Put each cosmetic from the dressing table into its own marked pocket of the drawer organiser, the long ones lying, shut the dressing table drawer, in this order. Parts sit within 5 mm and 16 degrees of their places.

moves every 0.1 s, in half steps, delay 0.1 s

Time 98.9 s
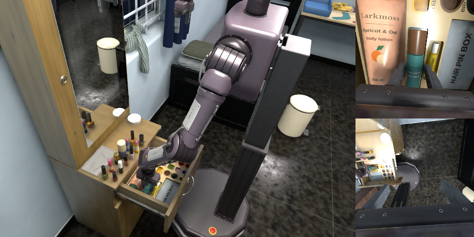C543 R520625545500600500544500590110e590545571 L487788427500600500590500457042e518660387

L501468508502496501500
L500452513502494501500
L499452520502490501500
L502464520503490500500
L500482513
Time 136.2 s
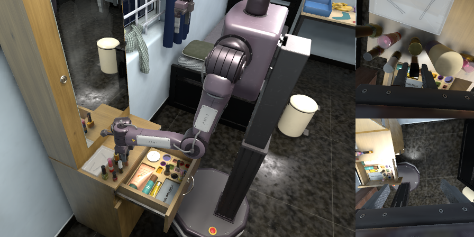C543 R520625545500600500544500590110e591545571 L460740437500600500524500597027e531667399

L501498498500500500495
hold
L503496500
L512490504
L527482511
L553486524500502500500
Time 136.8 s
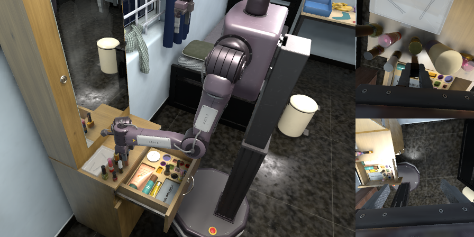C543 R520625545500600500544500590110e591545571 L460740438500600500524500597016e532667400

L575496531
L586510540500506500500
L584524542500508500500
L579538542500508500500
L574548541501510498500
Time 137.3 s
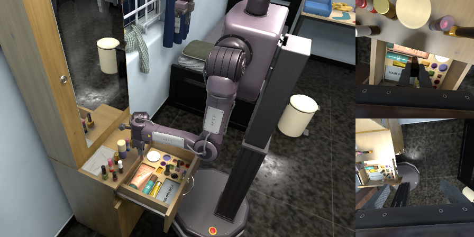C543 R521625545500600500544500590110e591545571 L480741447500600500528500596016e544668397

L573554540501510498500
L571556539500510500500
L571554539500510500500
L573552540500508500500
L574550541502508501500
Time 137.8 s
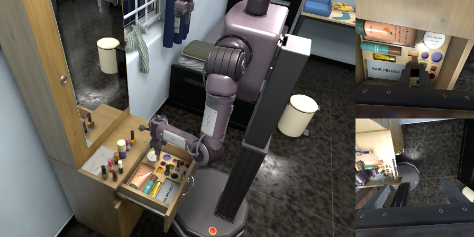C543 R520625545500600500544500590110e590545571 L500756459501600499537500593016e540666390

L573548540502508501500
L568546536500506500500
L561540533501504498500
L543534524
L524526511
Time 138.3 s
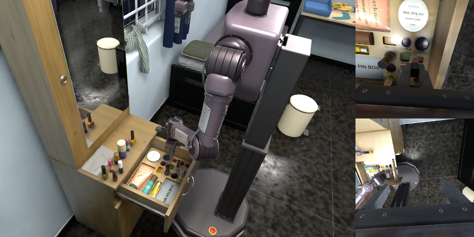C543 R520625546500600500544500590110e590545571 L518769470500600499542500591016e538667396

L512514504
hold
hold
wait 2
L500500497
L500502497
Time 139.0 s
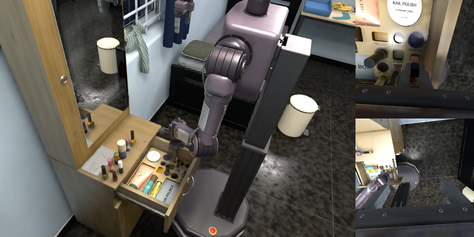C543 R520625546500600500544500590110e590545571 L522773472501600500542500591016e538668399

L500506497
L500508500
L500510500
L501510498
L501510498e489500507
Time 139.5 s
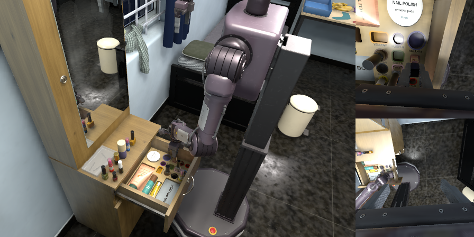C543 R520625546500600500544500590110e590545571 L521775472501600500542500591016e538668400

L501510498
hold
L501502498
L501500498
hold
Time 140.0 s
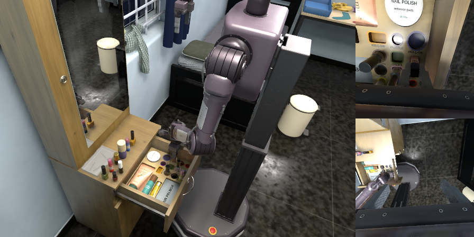C543 R520625546500600500544500590110e590545571 L521777472501600500542500591016e536668401

hold
L501498498500500500512
hold
hold
hold
hold
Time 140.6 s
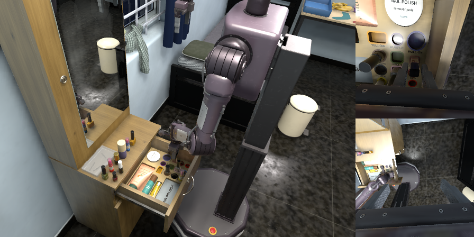C543 R520625546500600500544500590110e590545571 L521777472501600500542500591028e536668401

L500486497
L500462497
L487442490
L467430477
L447432463
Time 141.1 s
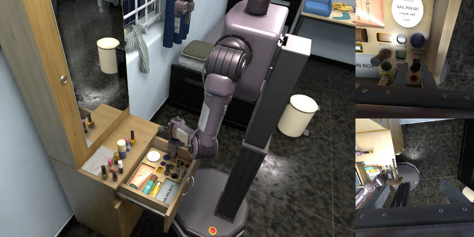C543 R520625546500600500544500590110e590545571 L519767470501600500542500591028e537667396

L434442455
L427450450
L425454450
L426454451
L427454450499502502500e503500502
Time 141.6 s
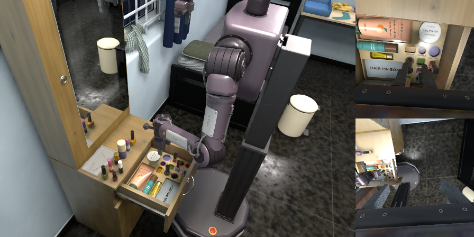C543 R520625545500600500544500590110e590545571 L500752458501600500542500591028e541665388

L429452451e500504513
L428448453500500500500e504510531
L429448451
L429448451e503516567
L427452450e501516582
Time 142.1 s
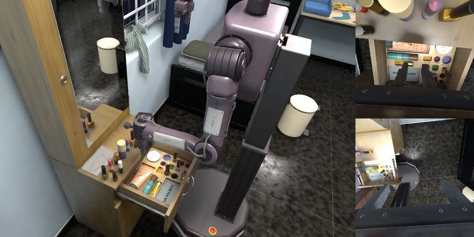C543 R520625545500600500544500590110e590545571 L480738444500600500543500590028e543667394

L426462449e489510581
L426474449e474504556
L427486450e456500524
L437498457e451496494
L454508468
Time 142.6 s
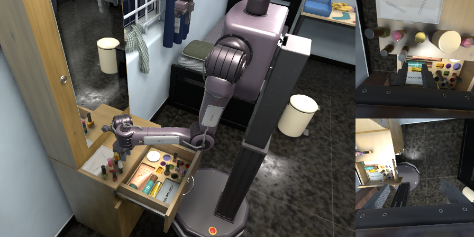C543 R520625546500600500544500590110e590545571 L460731430501600500543500590028e539669411

L475508480
hold
hold
L502498501
L500498500
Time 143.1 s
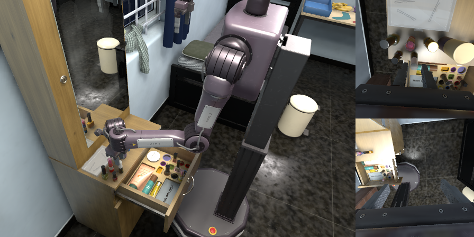C543 R520625545500600500544500590110e591545571 L455733427500600500543500590028e533668407

L500506500
L501518498
L501524498500502500500
L501522498
L501514498
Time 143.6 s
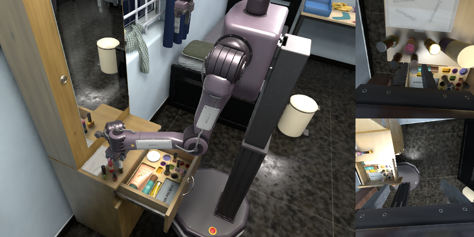C543 R520625545500600500544500590110e591545571 L454736427500600500543500590028e532667403

hold
L502500501
hold
L503498500502500501485
hold
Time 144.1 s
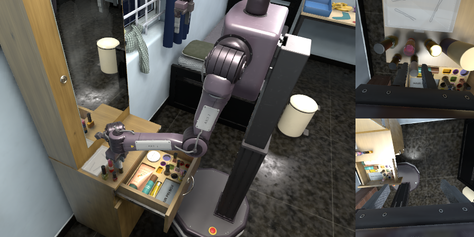C543 R520625545500600500544500590110e591545571 L454738427500600500544500590028e531667401

hold
hold
hold
hold
hold
L509492502
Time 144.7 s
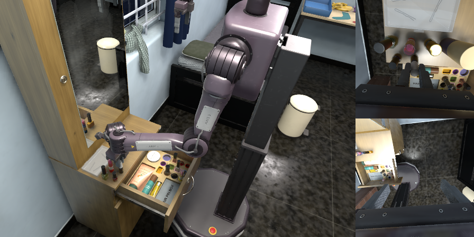C543 R520625545500600500544500590110e591545571 L454738427500600500544500590017e532667401

L521482509500500500495
L544482522
L571490536
L585508547
L581528552
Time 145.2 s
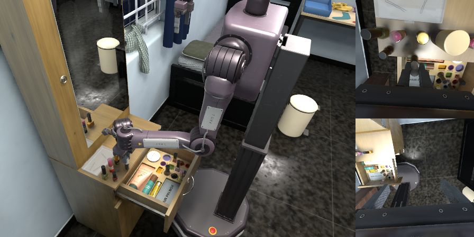C543 R520625545500600500544500590110e591545571 L464735432500600500544500590017e541669404

L573546556
L566560555
L562566554
L562564554500500500500
L563560555
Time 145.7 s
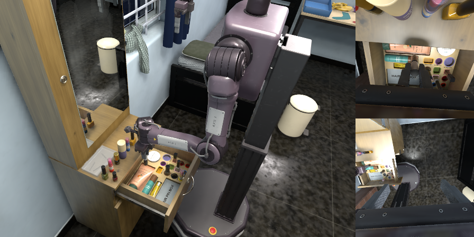C543 R520625545500600500544500590110e590545571 L482747446500600500544500590017e545667393

L566558555
L563554553
L560552550
L546544539
L530534524
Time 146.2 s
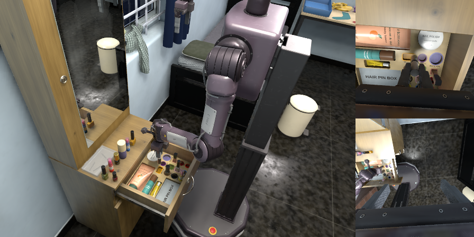C543 R520625545500600500544500590110e590545571 L499764461500600499544500590017e541667395

L514520511
L505508504
hold
L501498498
hold
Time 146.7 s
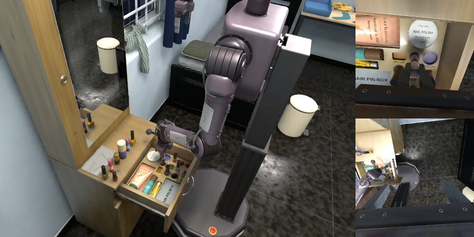C543 R520625545500600500544500590110e590545571 L505771466500600500544500590017e540668399

hold
L502500497497498500500
L502502497
L501506498
L500510497
L501510498
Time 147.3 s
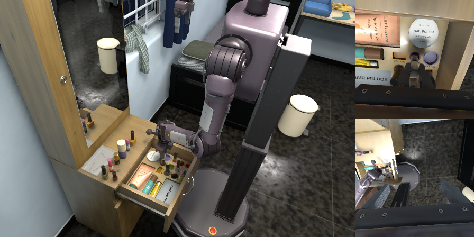C543 R520625546500600500544500590110e590545571 L505771466500600499543501590017e540668399

L501510498
L501510498
L501508498
L501504498
hold
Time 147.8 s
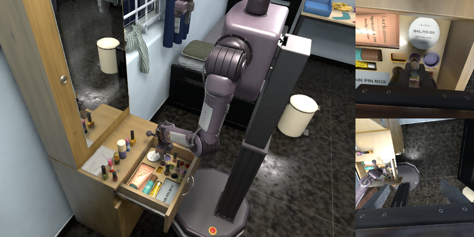C543 R520625546500600500544500590110e590545571 L505774466500600499543501590017e539668401

hold
L500500497500500500511
hold
hold
hold
L501498498
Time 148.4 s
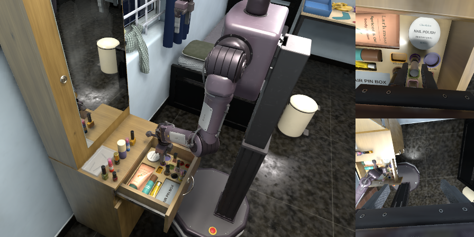C543 R520625546500600500544500590110e590545571 L505775466500600499543501590028e539668401

L501480498
L500458497e503498477
L484442485e506496469
L463434466
L447436450
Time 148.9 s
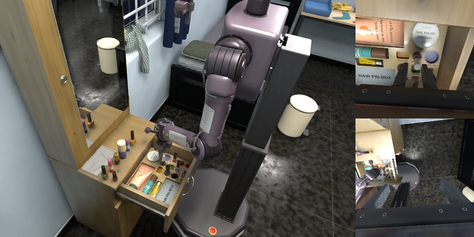C543 R520625546500600500544500590110e590545571 L502765464500600499543501590028e540668396

L436444442
L433452439
L433456439
L432454438500500500500
L433452436
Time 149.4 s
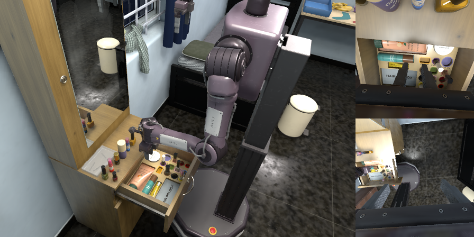C543 R520625545500600500544500590110e590545571 L484750448500600499543501590028e545667392

L435454438
L432456438500500500500e479506532
L430460437e464504533
L430468434500500500500e454502525
L430480434e446496510
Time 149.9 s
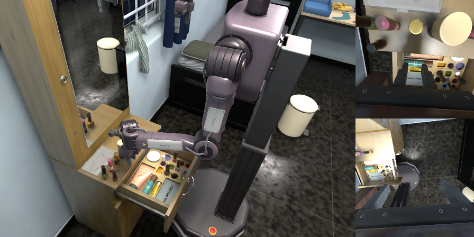C543 R520625545500600500544500590110e590545571 L465738430500600500543500590028e542668400

L432492438500500500500
L444500448
L461506462
L479506478
L493502492
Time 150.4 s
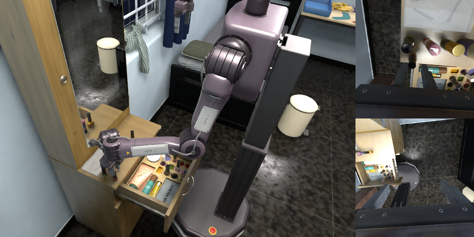C543 R520625545500600500544500590110e591545571 L451738417500600500543500590028e529666398

hold
hold
hold
hold
L500512500
L500524500
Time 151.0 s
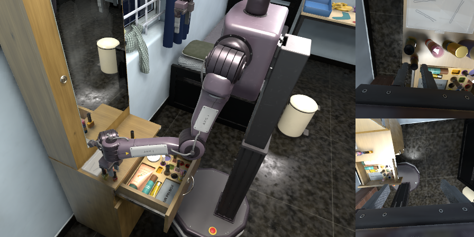C543 R520625545500600500544500590110e591545571 L449738416500600500543500590028e528666397

L501524498
L501518498
L501510498502500501500
hold
L502498501
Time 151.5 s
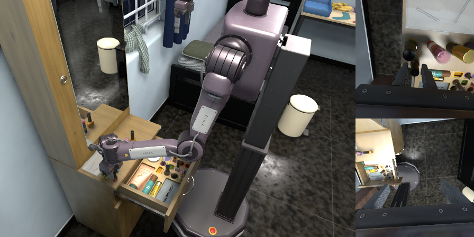C543 R520625545500600500544500590110e591545571 L449744416500600500543500590028e527665394

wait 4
L502496501
hold
L503498500
hold
hold
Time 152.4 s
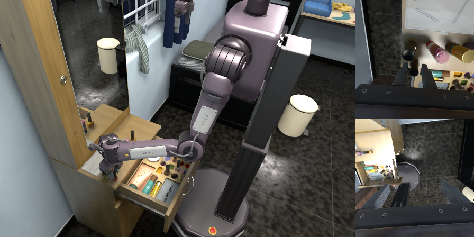C543 R520625545500600500544500590110e591545571 L449744416500600500543500590028e527665395

L502498501500500500486
hold
hold
hold
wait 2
L501498498500500500495
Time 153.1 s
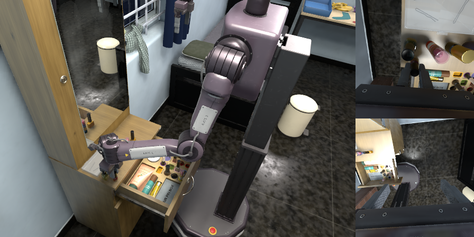C543 R520625545500600500544500590110e591545571 L449744416500600500543500590017e527665395

hold
L506494502
L517482508
L538482523
L564490538
L583498550
L590500557
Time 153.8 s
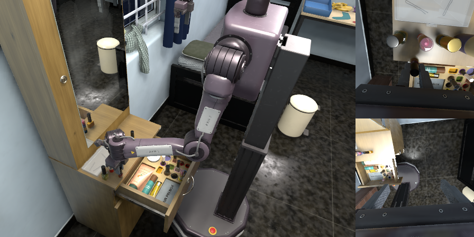C543 R520625545500600500544500590110e591545571 L457741421500600500543500590017e534667397

L592504558
L590506557
L590506557
L592508555
L592510555
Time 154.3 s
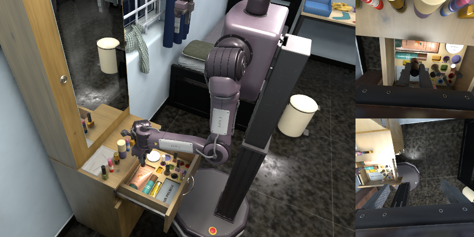C543 R520625545500600500544500590110e590545571 L482742437500600500543500590017e552666393

L592512555
L589516555
L589520555
L587526554
L586534553
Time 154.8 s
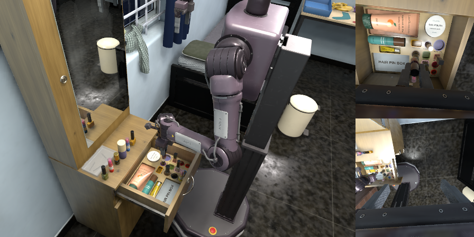C543 R520625545500600500544500590110e590545571 L507746453500600500543500590017e554663384

L584546549
L574562541
L558574533
L541584522e477516545
L524578511
